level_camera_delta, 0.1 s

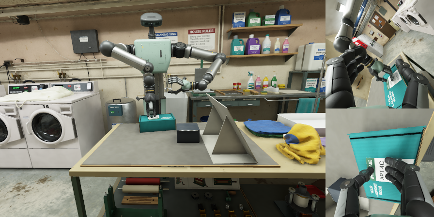R -88 300 1042, 2 98 -19, -11 19 97, 26, tips 0 -23 145, 23 20 146, 0 20 146, -23 20 146. L 49 131 1189, -100 -1 -3, -2 85 53, 78, tips 0 49 145, 23 -47 147, 0 -47 147, -23 -47 147. Base. Camera 1222, -1 24 97, 100 4 0

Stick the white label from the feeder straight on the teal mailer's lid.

R497504521501500500506t500500500i500505501m500505501r500506502 L500501500500500500501t500500500i500500500m500500500r500500500 B500500500
